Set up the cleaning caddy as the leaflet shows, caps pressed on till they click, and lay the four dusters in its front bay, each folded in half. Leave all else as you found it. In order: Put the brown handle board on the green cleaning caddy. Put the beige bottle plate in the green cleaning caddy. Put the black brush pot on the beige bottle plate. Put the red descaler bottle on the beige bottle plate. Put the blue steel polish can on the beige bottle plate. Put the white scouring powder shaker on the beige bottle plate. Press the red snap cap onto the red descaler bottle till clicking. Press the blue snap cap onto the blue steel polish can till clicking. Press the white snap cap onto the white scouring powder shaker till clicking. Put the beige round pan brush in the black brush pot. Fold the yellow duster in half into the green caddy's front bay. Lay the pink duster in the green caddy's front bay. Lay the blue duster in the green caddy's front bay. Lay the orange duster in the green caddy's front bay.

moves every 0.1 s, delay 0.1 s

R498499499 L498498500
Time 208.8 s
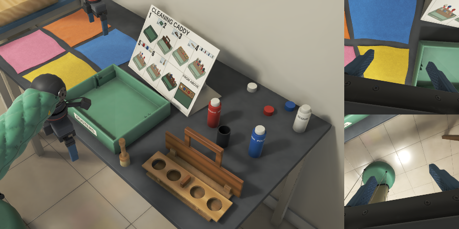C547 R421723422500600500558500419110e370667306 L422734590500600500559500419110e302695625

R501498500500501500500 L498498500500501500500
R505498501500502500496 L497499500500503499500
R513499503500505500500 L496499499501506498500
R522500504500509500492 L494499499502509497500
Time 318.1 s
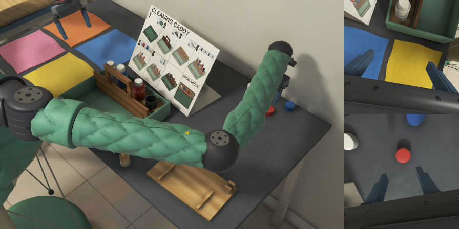C547 R596768515499600500571501429059e528709407 L402733580529592472431500427110e268712630

R506528504e503507517
R499519501
R497511501
R498505501
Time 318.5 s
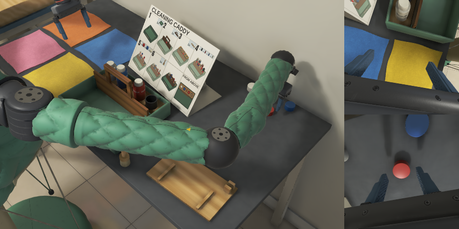C547 R597778516499600500571500429059e528711409 L402733580529592472431500427110e268713630

hold
hold
hold
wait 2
R498496500
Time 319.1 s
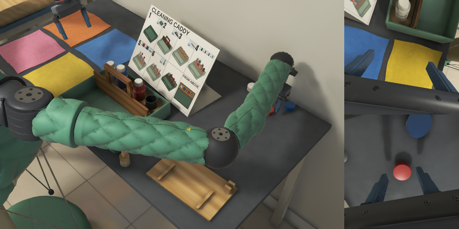C547 R597779516500600500571500429059e529711409 L402733580529592472431500427110e268713630

hold
hold
hold
R498499500
R498502499500500500497
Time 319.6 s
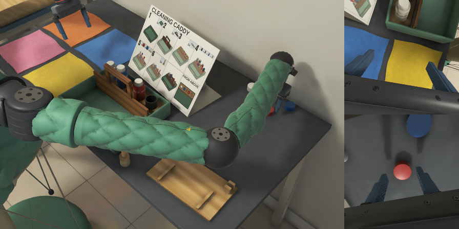C547 R597778516500600500571500429059e529711409 L402733580529592472431500427110e268713630

R498506499
R499509498
R499511498500499499497
R498511498500500499496
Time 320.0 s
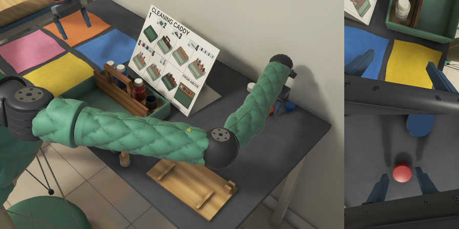C547 R597782515500600500571500430053e528712409 L402733580529592472431500427110e268713630

R498507499
R499503499
R499500499
hold
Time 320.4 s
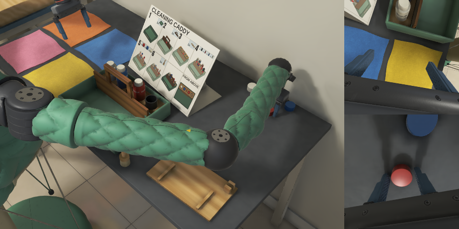C547 R597785515500600500571500429052e528713409 L402733580529592472431500427110e268713630

hold
R499498500500500500460
R499498500500500500460
R499498500500499500460
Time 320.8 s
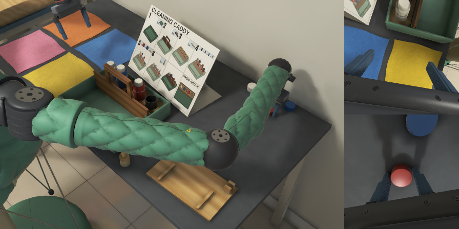C547 R597785515500600500571500429040e528713409 L402733580529592472431500427110e268713630

R498497500500499500490
R498497500500500500490
R499497499500501500490
R499498499
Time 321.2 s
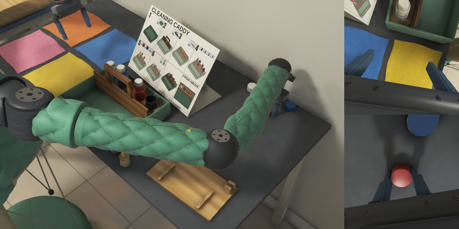C547 R597785515500600500571500430040e528713409 L402733580529592472431500427110e268713630

hold
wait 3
R499493500
R499488500
R499479500
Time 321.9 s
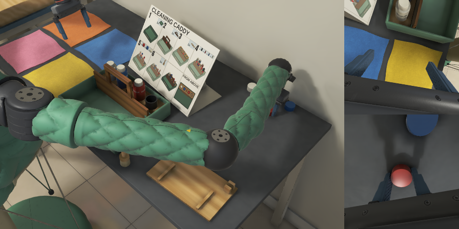C547 R597784515500600500571500430040e528713409 L402733580529592472431500427110e268713630

R497471499
R489464496
R478462491
R466468486e496491480
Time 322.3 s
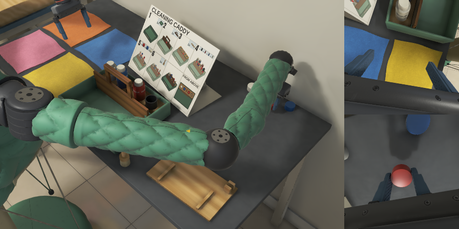C547 R596775515500600500571500430040e528711407 L402733580529592472431500427110e268713630

R458476484e494491475
R454481483
R453483482
R452483482
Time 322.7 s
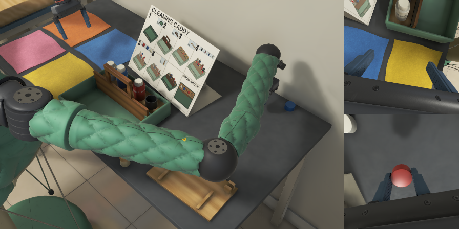C547 R578764508501600500571500430040e524706391 L402733580529592472431500427110e268713630

R452484482
R453483482
R453483482
R453483482
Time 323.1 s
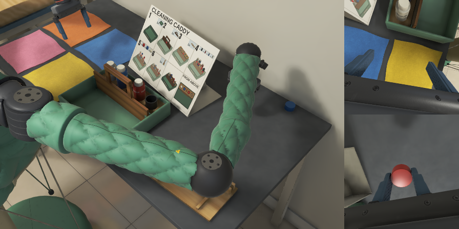C547 R559757501501600500571500430040e519704379 L402733580529592472431500427110e268713630

R452483483
R451483485
R450484488
R450486492
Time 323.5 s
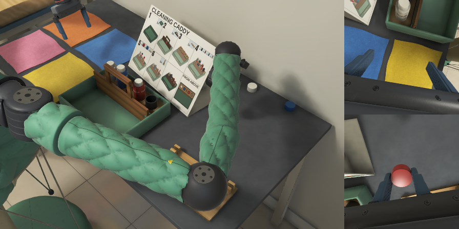C547 R542752495501600500571500430040e515702371 L402733580529592472431500427110e269713630

R449487498
R449488504
R450490509
R450492515
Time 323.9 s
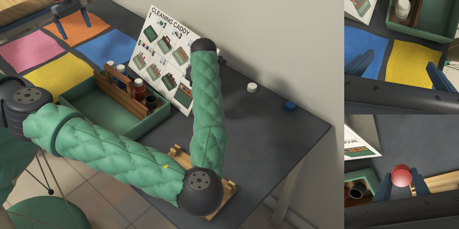C547 R522747494501600500571500429040e514701368 L402733580529592472431500427110e269713630

R451493520
R453495524
R453495526e518503541 Le503502501
R454496526
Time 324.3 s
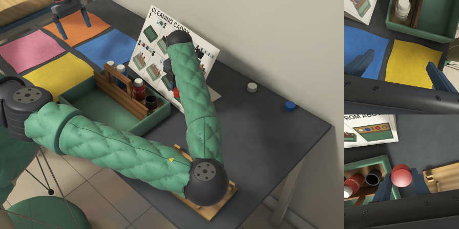C547 R500744503500600500571500429040e520703381 L402733580529592472431500427110e269713630

R455495526
R454496527
R455496527
R456496526
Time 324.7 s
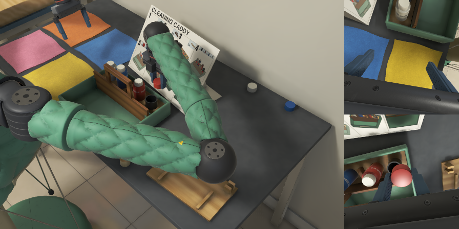C547 R483743514500600500571500429040e526704399 L402733580529592472431500427110e269713630

R457498524e512500553
R467504519e507500543
R478510512e504504528
R488513505
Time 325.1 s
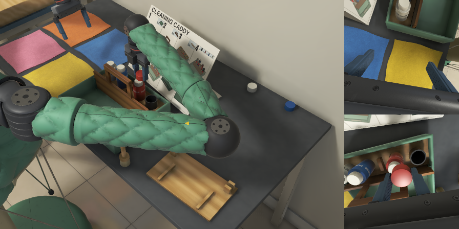C547 R468744523500600499571500429040e530704416 L402733580529592472431500427110e269712630

R495510501
R499505500
hold
hold
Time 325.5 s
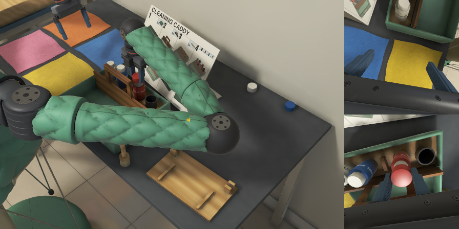C547 R466748524500600500571500430040e530705417 L402733580529592472431500427110e269712630

hold
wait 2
R499499499
hold
R499499499
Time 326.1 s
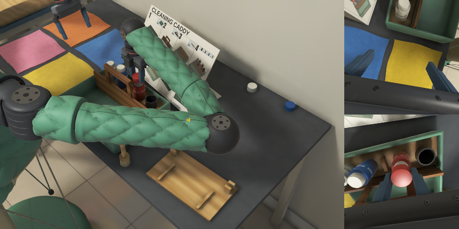C547 R466748524500600500571500430040e530705416 L402733580529592472431500427110e269712630

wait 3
R499499501
R499500501
R499501501
R499502500
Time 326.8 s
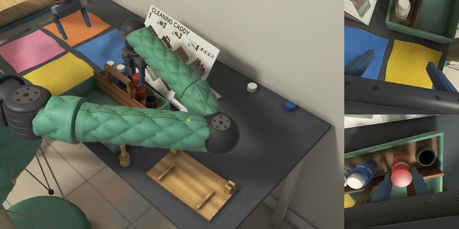C547 R466749524500600500571500430040e530706417 L402733580529592472431500427110e269712630

R498503500
R498504500
R499504500
R499504499
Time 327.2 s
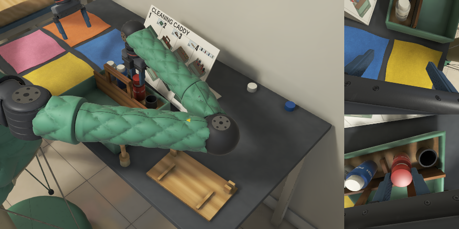C547 R466751525500600500571500430040e530706417 L402733580529592472431500427110e269712630

R499504499
R499504499
R499504500
R498504500
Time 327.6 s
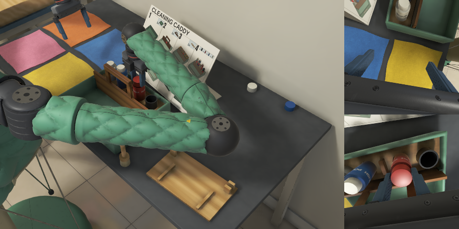C547 R466753524500600500571500430040e530707416 L402733580529592472431500427110e269712630

R498504500
R498506499
R499506499
R499508499
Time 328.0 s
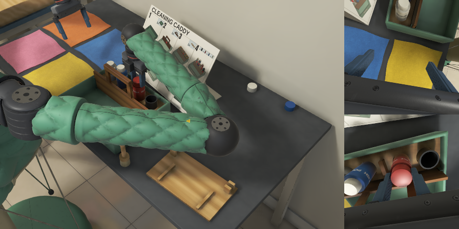C547 R466754524500600500571500430040e530707416 L402733580529592472431500427110e269712630

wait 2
R499509500
R499510500
R499511499
R499511499
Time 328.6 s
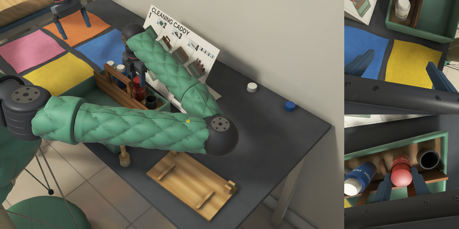C547 R466754525500600500571500429040e530708416 L402733580529592472431500427110e269712630

hold
hold
R499505499
R499501499
R499497499
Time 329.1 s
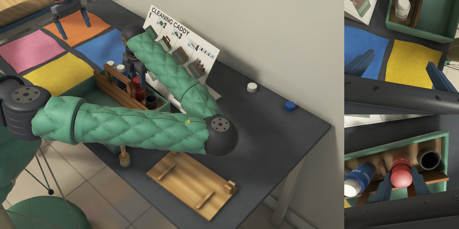C547 R466754525500600500571500429040e530708416 L402733580529592472431500427110e269712630

R498494499
R498492499
R498491499
hold
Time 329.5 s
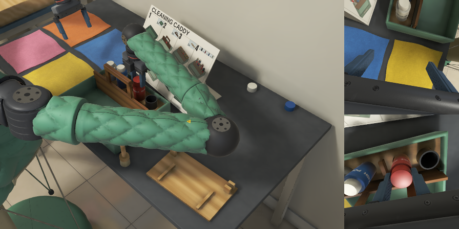C547 R466753525500600500571500430040e530707416 L402733580529592472431500427110e269712630

hold
hold
R499500500
R498502500
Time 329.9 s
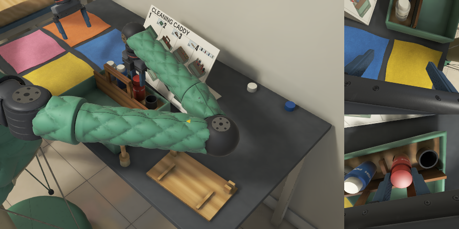C547 R466753524500600500571500430040e530707416 L402733580529592472431500427110e269712630

R498504500
R498504500500500499510
hold
hold
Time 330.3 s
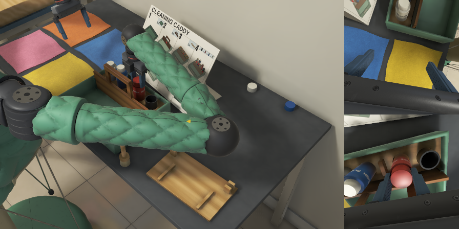C547 R466754525500600500571500430049e530708417 L402733580529592472431500427110e269712630

hold
R499498499
R499494499
R499488499
R499481500
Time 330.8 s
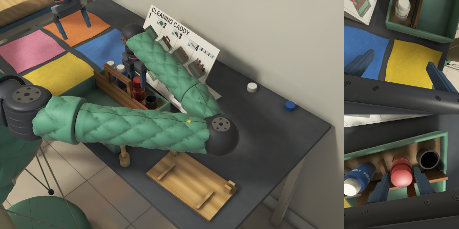C547 R466752524500600500571500430050e530707417 L402733580529592472431500427110e269712630

R499477500
R498479500
R498484500
R498491500
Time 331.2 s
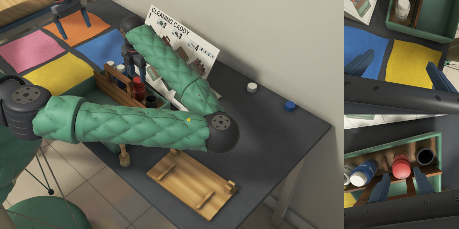C547 R466745525500600500571500429050e530706417 L402733580529592472431500427110e269712630

hold
R499498499
hold
hold
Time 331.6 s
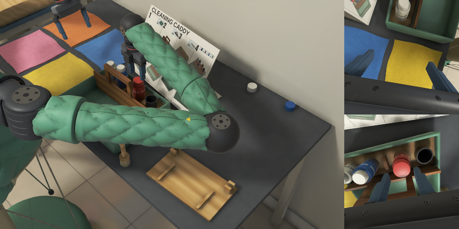C547 R466744524500600500571500429050e530705417 L402733580529592472431500427110e269712630

R502499498
R506499495
R515498489
R523498484500500500503
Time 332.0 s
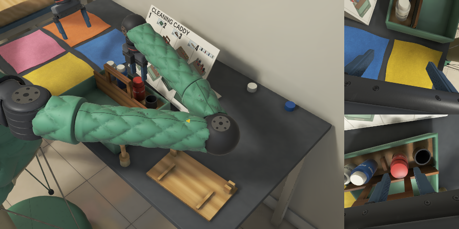C547 R470744522500600500571499430050e529705413 L402733580529592472431500427110e269712630

R531498479
R538497475500500500505
R542497474
R543497473
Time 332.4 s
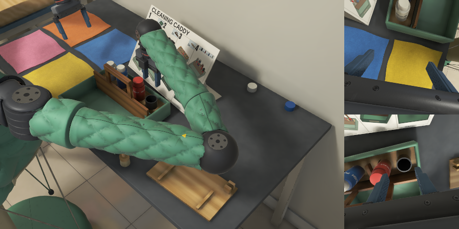C547 R482744514500600500571500430055e527704400 L402733580529592472431500427110e269712630

R543498472
R545497472500500500503
R544497472
R544497473
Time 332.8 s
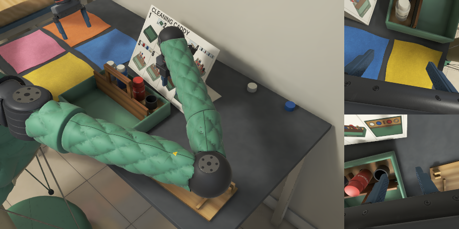C547 R501743503499600500571501430058e520702381 L402733580529592472431500427110e269712630

R545498476500500499500
R547500480e492501483
R548502486e497503492
R551504492501500498503e500503499
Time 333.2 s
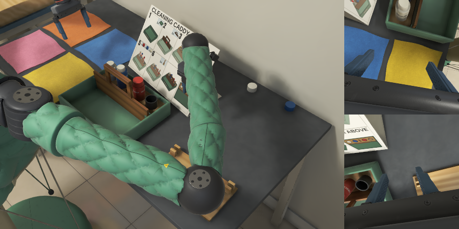C547 R520744494500600500571500430058e514701369 L402733580529592472431500427110e269713630

R550504501
R550507506502500498500
R548508512502500498500
R549509516502500497500
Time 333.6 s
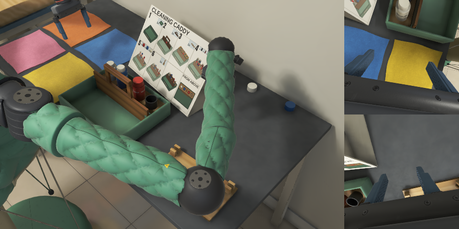C547 R541747494501600502571501430061e514701369 L402733580529592472431500427110e269713630

R548509519502500497500
R547509518502500497500
R546509518502500497500e515505530
R548509518502500497500e515504533
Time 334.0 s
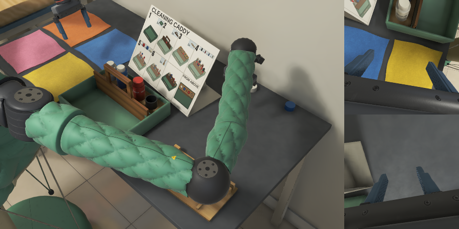C547 R562751501504600505571501430061e518703377 L402733580529592472431500427110e269713630

R548508519502500497500e515504534
R546509519502500497500e513506535
R547508519502500497500e513506537
R547509518502501497500
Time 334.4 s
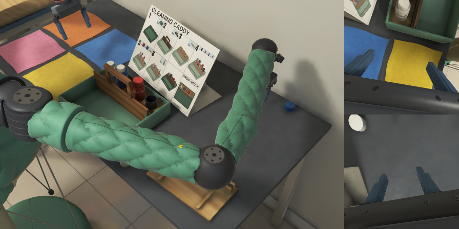C547 R585756509507600507572500430061e524705391 L402733580529592472431500427110e269713630

R547508519502501497500
R547509519502500497500
R547508519502500497500
R547510519502500497500
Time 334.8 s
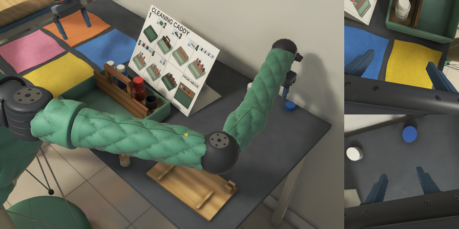C547 R602760515509599509571500430061e527707402 L402733580529592472431500427110e268713630

R542515518502500497500
R535521515e505508543
R521526509501500498500
R508526504
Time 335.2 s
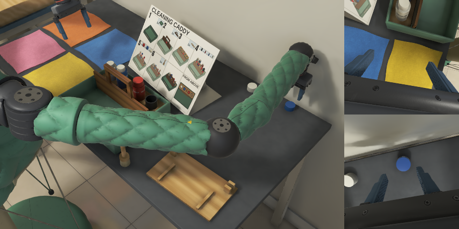C547 R620770522511599512571500430061e530710419 L402733580529592472431500427110e268713630

R500521501
R498512501
R498504501
hold
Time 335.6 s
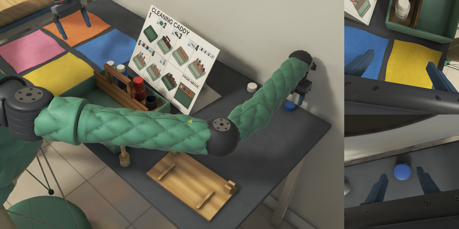C547 R620776522512599512571500430061e530712420 L402733580529592472431500427110e268713630

hold
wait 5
R498499500
R498500499500500500497
R498504499
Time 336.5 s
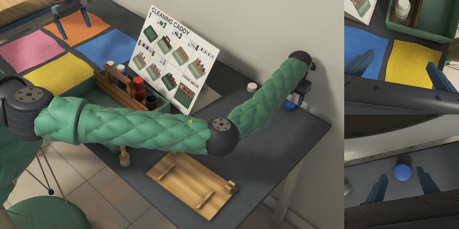C547 R620777522512599512571500430061e530713420 L402733580529592472431500427110e268713630

R499507499501500500497
R499509499
R498510498
R498510498
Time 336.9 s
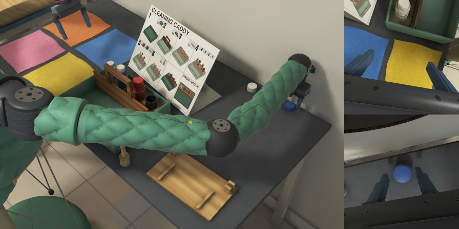C547 R620781522512598513571500430055e530714420 L402733580529592472431500427110e268713630

R498509499500501500497
R498505500
R498502500
hold
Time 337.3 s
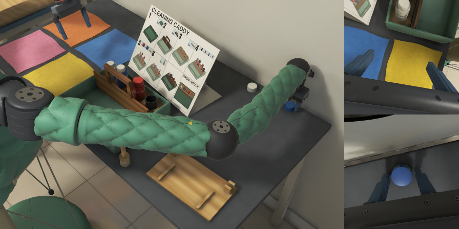C547 R620785522512599512571500429052e530715420 L402733580529592472431500427110e268713630

hold
R499498499500500499460
R499498499500500499460
R499498499500500500490
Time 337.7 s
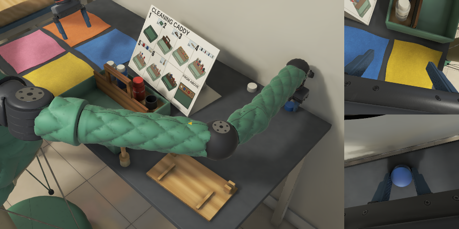C547 R620785522512598512571500429040e530715420 L402733580529592472431500427110e268713630

R499498500500500500490
R498498500500500500490
hold
hold
